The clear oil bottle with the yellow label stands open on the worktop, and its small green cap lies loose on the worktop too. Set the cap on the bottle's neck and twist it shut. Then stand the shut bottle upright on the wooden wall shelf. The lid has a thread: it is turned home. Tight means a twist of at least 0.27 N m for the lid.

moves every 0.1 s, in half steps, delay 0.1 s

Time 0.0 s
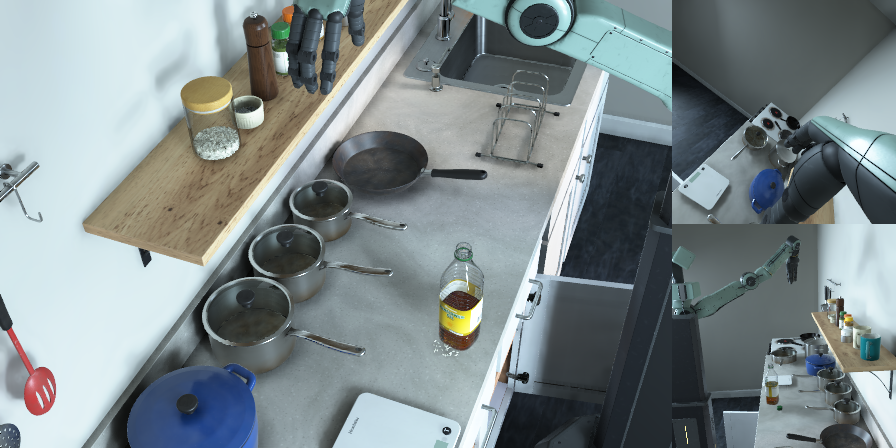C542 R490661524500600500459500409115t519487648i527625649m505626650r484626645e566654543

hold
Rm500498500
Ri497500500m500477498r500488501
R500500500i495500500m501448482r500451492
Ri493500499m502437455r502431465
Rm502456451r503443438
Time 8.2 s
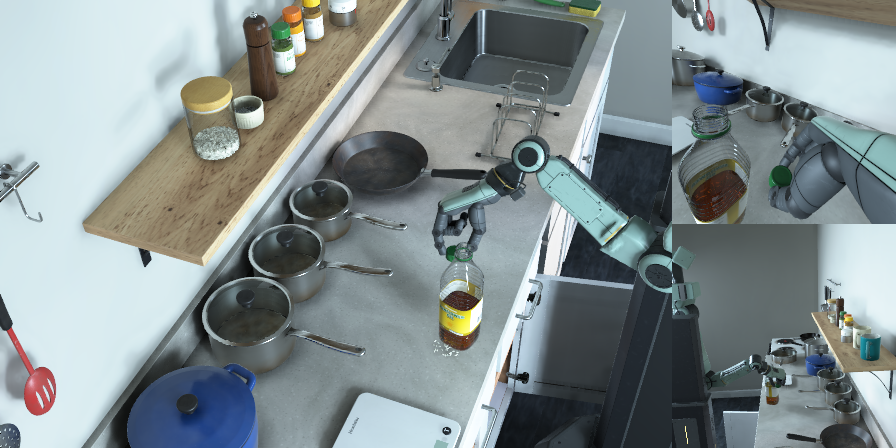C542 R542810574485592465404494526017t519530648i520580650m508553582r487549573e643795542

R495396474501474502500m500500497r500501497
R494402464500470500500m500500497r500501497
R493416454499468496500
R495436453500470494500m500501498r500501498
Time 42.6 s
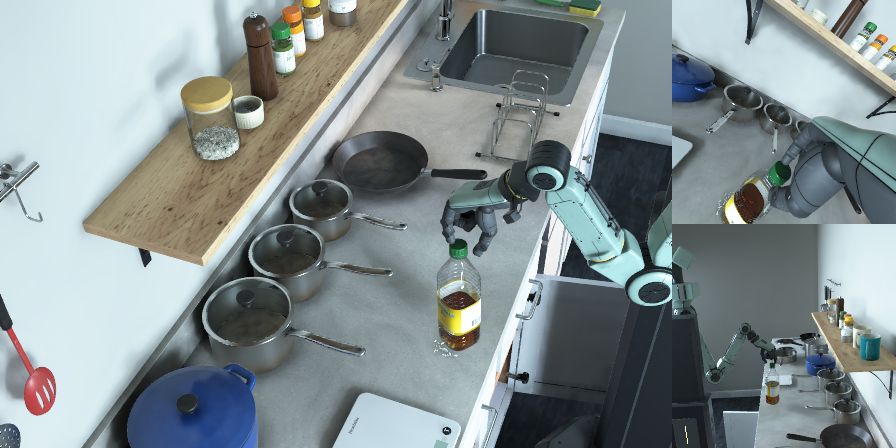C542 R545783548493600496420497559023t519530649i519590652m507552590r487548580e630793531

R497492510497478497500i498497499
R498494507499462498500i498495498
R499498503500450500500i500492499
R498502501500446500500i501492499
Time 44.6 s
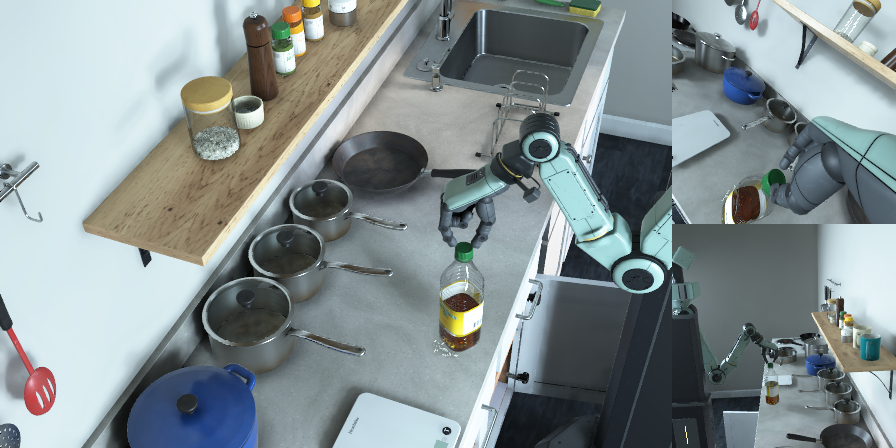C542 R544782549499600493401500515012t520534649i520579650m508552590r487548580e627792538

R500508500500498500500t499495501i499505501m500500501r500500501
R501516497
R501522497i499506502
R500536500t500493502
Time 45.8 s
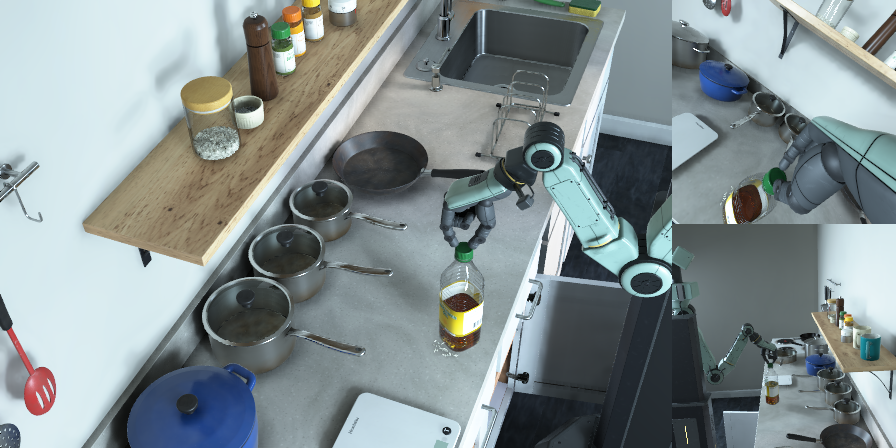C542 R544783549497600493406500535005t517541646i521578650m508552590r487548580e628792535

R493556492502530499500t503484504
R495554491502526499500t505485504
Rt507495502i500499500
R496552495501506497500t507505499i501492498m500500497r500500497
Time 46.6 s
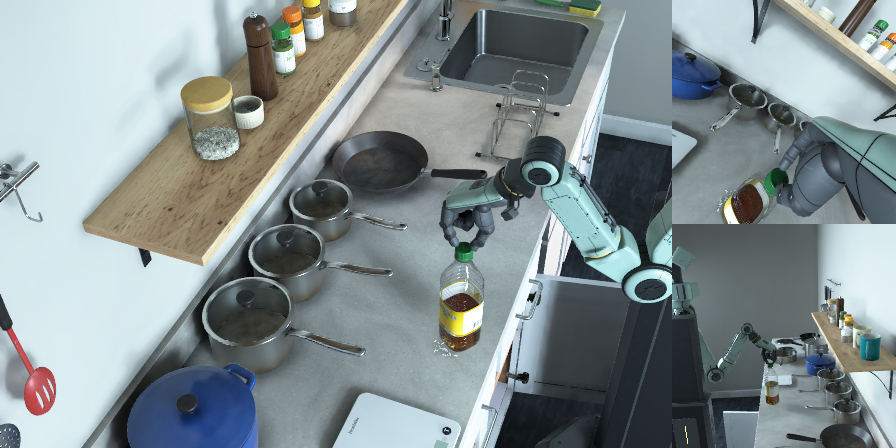C542 R544784549495600495417499556006t512539646i521576649m508552586r487548576e628792532

R494552496499522498500t509523493m500500496r500500497
R494552494499514496500t509520494i502478492m500500496r500501497
Rt509517495i501480493m500500496r500501497
Rt509514497i500483495m500500496r500501497
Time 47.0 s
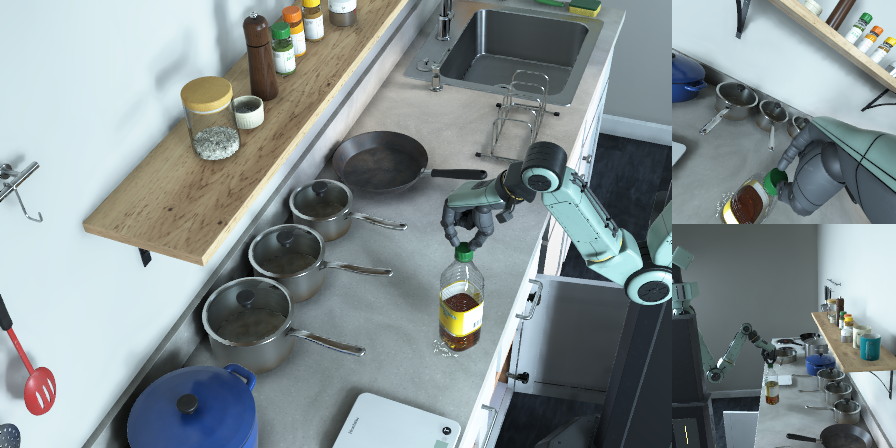C542 R544784549493600495424498565003t512542645i523574649m508552581r487549572e628792531

Rt509511498i500487496m500501497r500501497
R495552498499506496500t509507500i500490498
R497552497498520494500t509504500i500493498m500502499r500501498
R497552497500524494500t510503501i500495499m500501499r500502499
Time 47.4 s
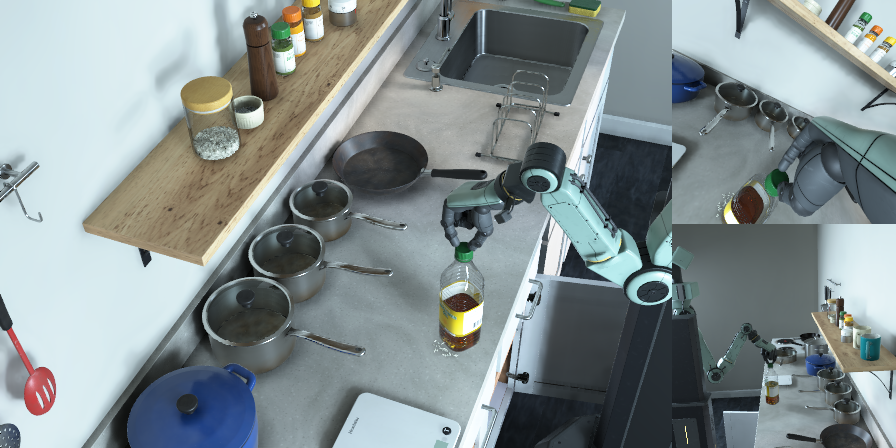C542 R543783548493600495425498566003t510541645i522574649m508553576r487550568e628792531

R497552499500516494500t511502501i500496499
Rt512504501i500494499
R499552498499504496500t512508500i500491498
Rt512509499i500490497
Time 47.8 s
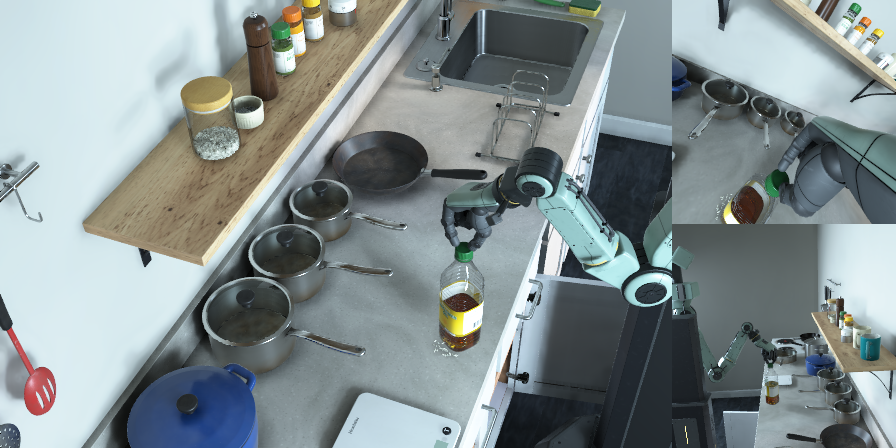C542 R543784549493600496432498573004t508541645i523573649m508554576r487552567e627792530

Rt512508500
R499544498498490494500t512507500i500492498m500500501r500499501
R501524502498460494500t511499502i499499500m500499505r500498504
R504504505497438497500t509489503i498508501m500501508r500499507
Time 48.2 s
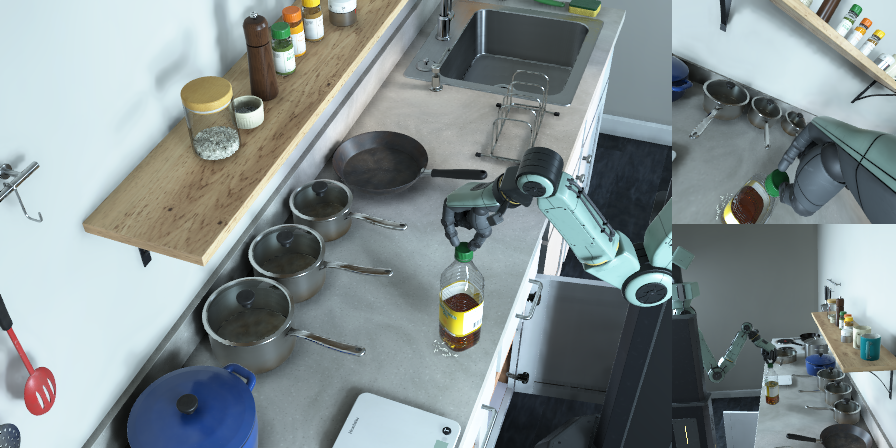C542 R543784548493600496431498573003t508541645i522574649m508554576r487552567e627792530

R506492504489456506500t508485503i498513501m500499511r500498510
R505484502482484510500t505484502i498514501r500498508
R504486501486498509500t502491501i499507501
Rt500497500m500500502
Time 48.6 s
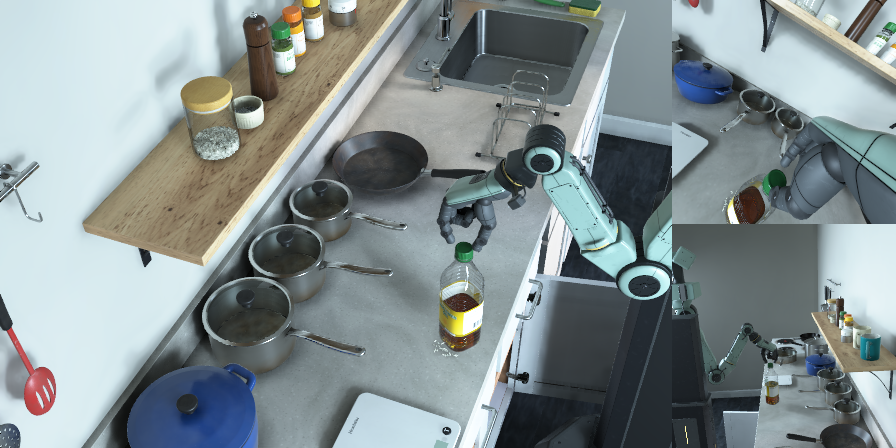C542 R544782549494599487412501547023t519527649i520586650m508553587r487549578e629793535

hold
Rt500501500i500499500
hold
hold
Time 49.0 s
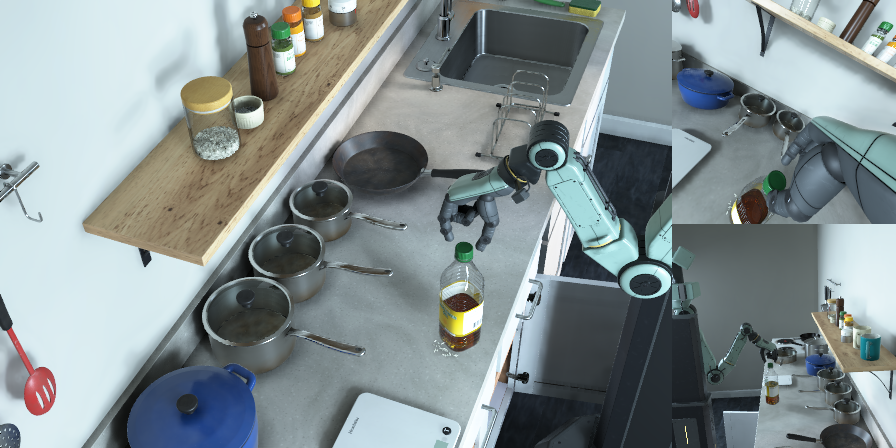C542 R544781549492599485412500547027t520524649i520588651m508553589r487548579e629792536

Rt500499500i500501500m500500501
Rt499491501i501511501m499501513r500499506
Rt499478502i501522501m498511537r499503531
Rt500469500i503529499m496545554r497526557
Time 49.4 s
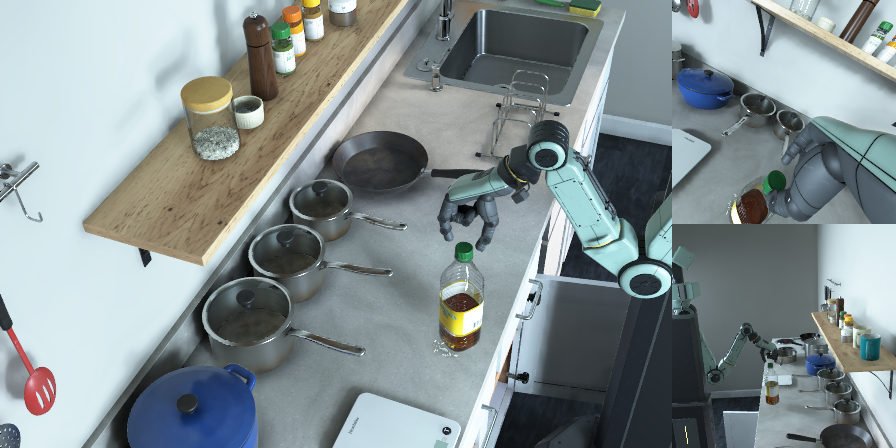C542 R544781549492599485412500547030t519522649i520592651m508552593r487548581e629792536

Rt501473497i504521498m498569543r496566556
Rt501484497i506514498m499558520r498566531
Rm501526501r501542506
Rm500509499r501519498
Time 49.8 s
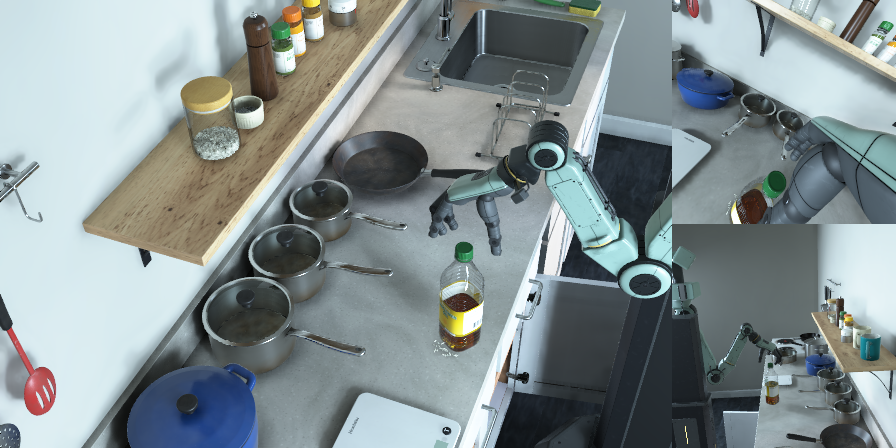C542 R544781549492599485412500547111t520489648i525622650m505617651r483605647e629792536

Ri501501500r500511499
hold
R501506502493504504500t500503501i500494501m500495500r500496500
R503516503483510512500t500505501i500495501r500496500
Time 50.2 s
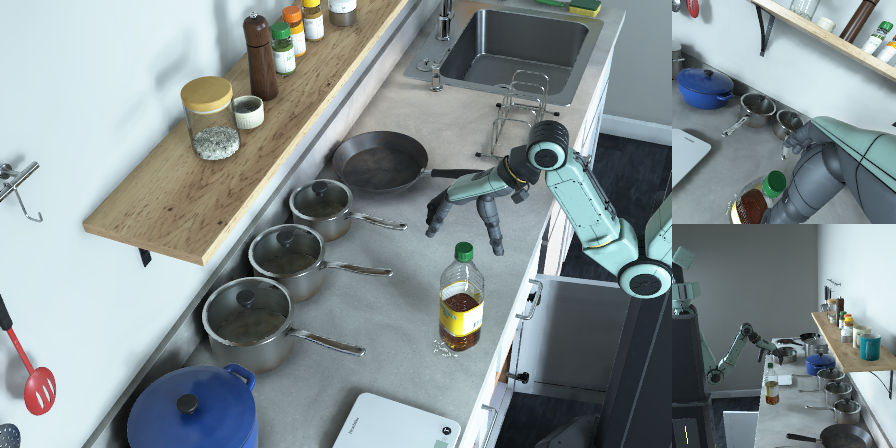C542 R544781549492599485412500547115t520487647i527625649m505625650r484626646e629792536

R505522502476512517500i500496500m500495500r500496500
R506524504472514518500t500505500i500502498m500495500r500496500
R506526504472516518500t499505500i500503498
R505528502473516520500i500504498r500497500
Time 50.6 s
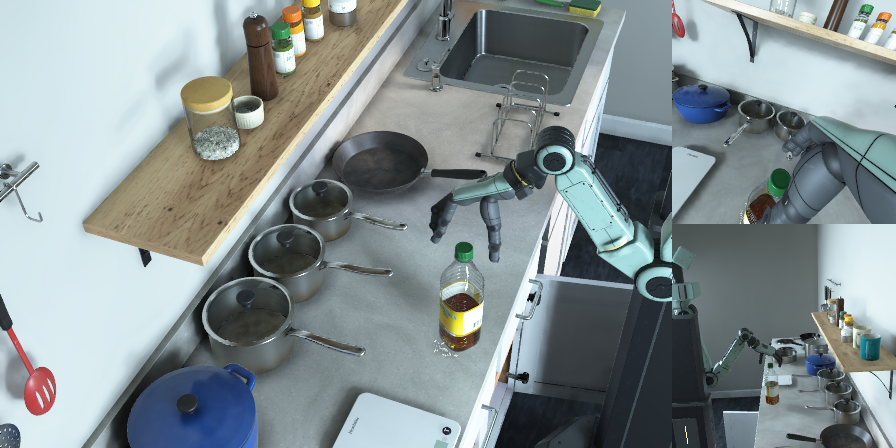C542 R544785549480593470416499554104t520493649i527614652m505619650r484620646e640795535

R503528501474514522500t500501500i500505498
R505528502474514522500i500505498
R505530502474514522500t500503501i500509498m500499500
R505532502475514521500t500510501i500505499m500497500
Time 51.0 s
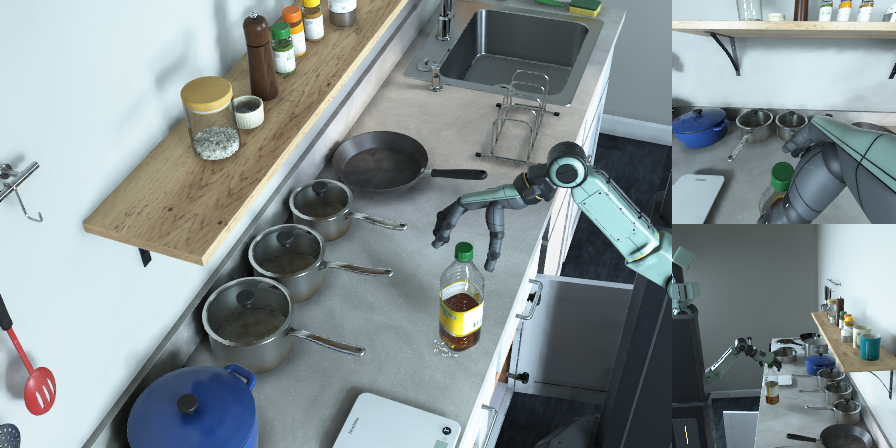C542 R544789549464583457422499562100t519496649i527613652m505616650r484617646e655797531

R505532502476514523500t500499500i501506498m501500500
R504534501476514523500t500496499i500501499m500501500
R504538501477514525500i500501499
R504542501477514525500
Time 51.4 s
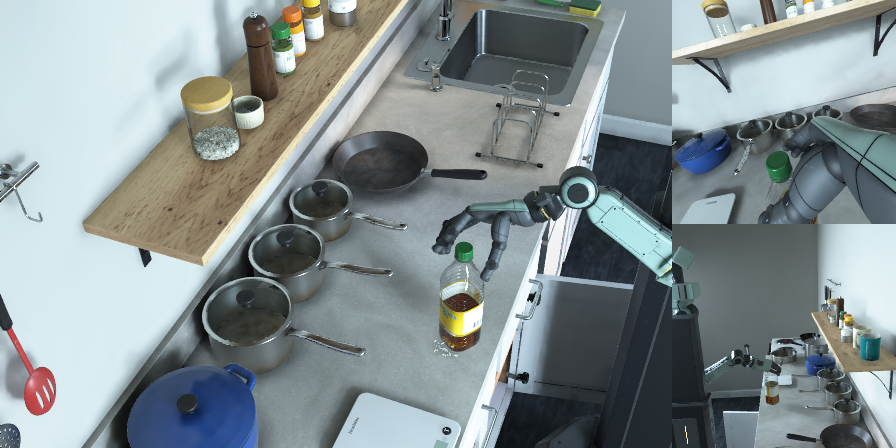C542 R544796549445564446430499571099t519498649i527616652m505615650r484617646e669797523

R504552501477514525500i500504498
R504564499479514524500i500505498
R504570499480514522500t500506501i500506498m500499500
R504570499485512518500t500514502i500502500m500496501
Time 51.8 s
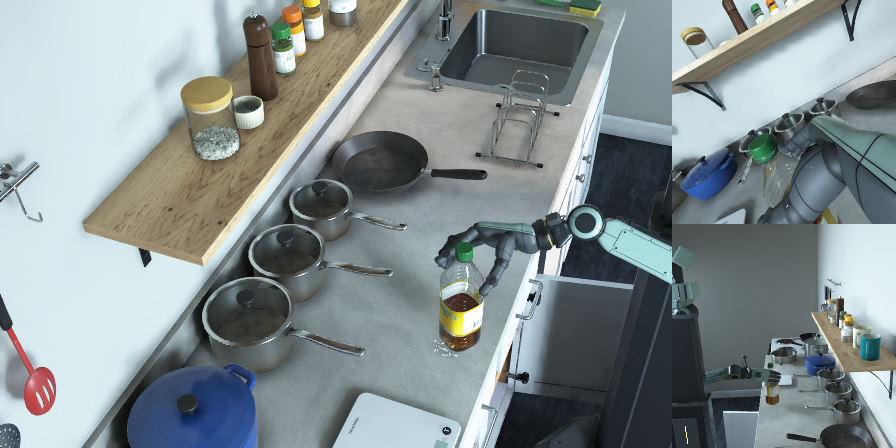C542 R544805549431545443436500577100t519496648i527614652m505616650r484617646e680794517

R503554501491508511500t501521501i500498500m500494500
R501526502496504506500t500494499i501506498m500502500
Ri501504498
Ri500502498
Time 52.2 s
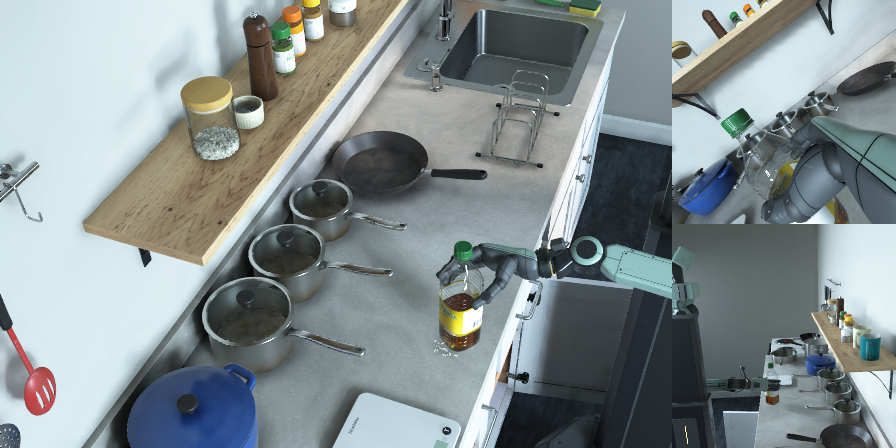C542 R545817549423531445442500581085t520509650i527614652m505612650r484617646e683794516

hold
R500500500
Rt500502500i500499500m500498500
Rt500506500i500496500m500495500r500496500
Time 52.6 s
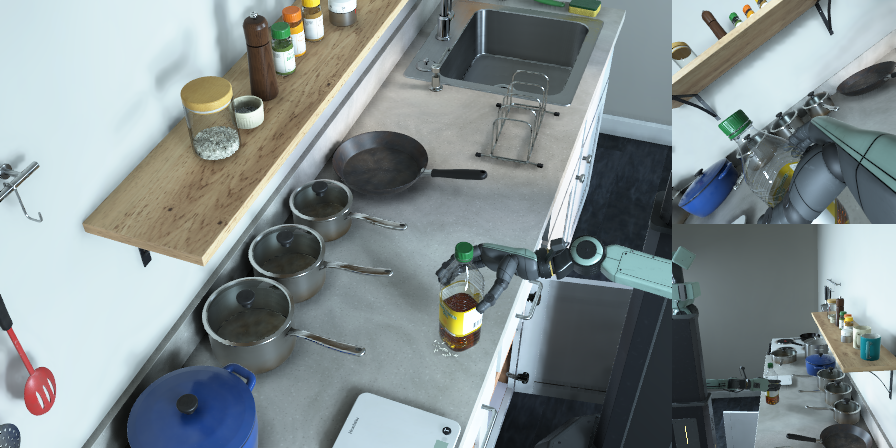C542 R545817549422531445442500581101t519497649i527616650m505616650r484617646e683794516

Ri500495500
Rt500505500i500495500m500495500r500496500
Rt500505500i500495500m500495500r500496500
Rt500505500i500495500m500495500r500496500
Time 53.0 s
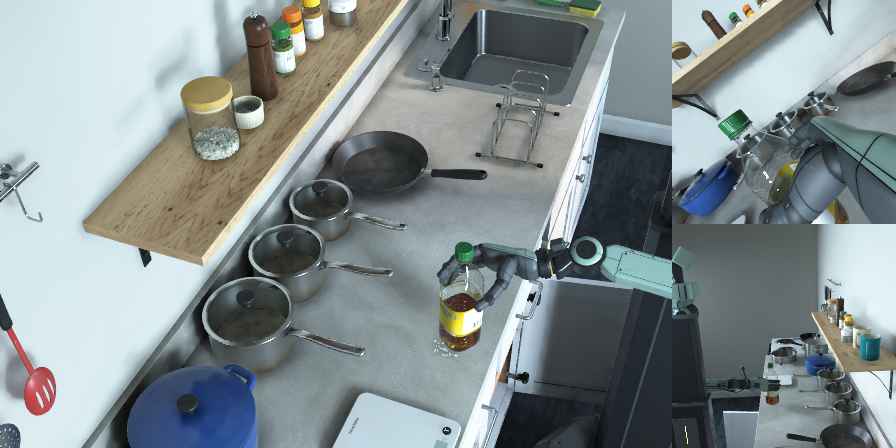C542 R545817549423531445442500581089t520503649i527611650m505611650r484613646e683794516

Rt500505500i500495500m500495500r500496500
Rt500505500i500495500m500495500r500496500
Rt500504500i501495500m500495500r500496500
Rt500501500i500499500m500499500r500495500
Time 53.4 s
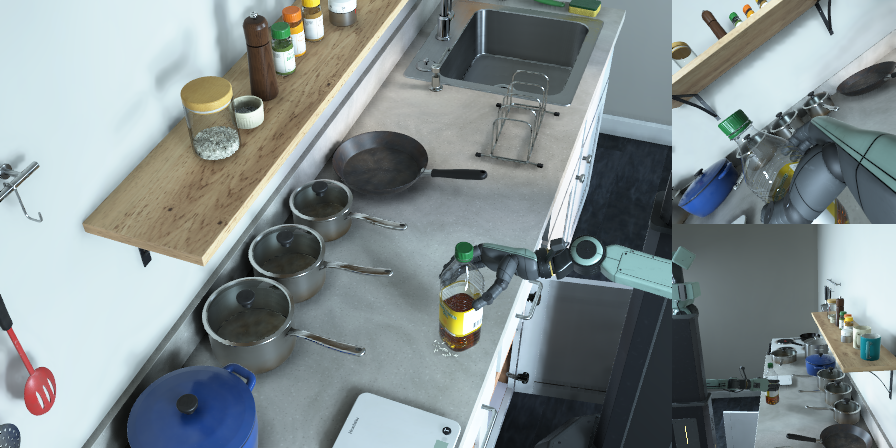C542 R545817549423531445442500581078t520508649i527605650m505605650r484608646e683794516

Rt500510500i500495500m500498499r500493500
Rt501520499i500490500m500495499
R500494500t501526498i500485500m500492499
R500472500
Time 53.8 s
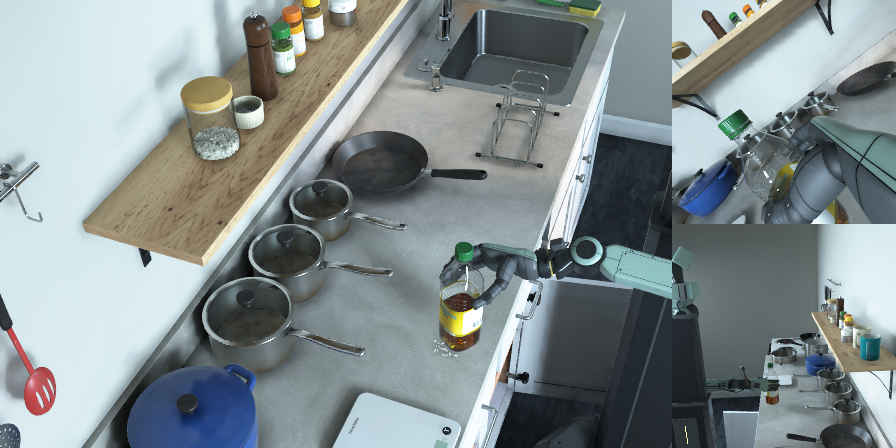C542 R545817549423531445442500581074t520511649i527603650m505604650r484602646e683794516

R500442500t502526497i500484499m500490499r500496499
R497412499500502500500
R494394496t504524497r500495500
R485396488501504502500
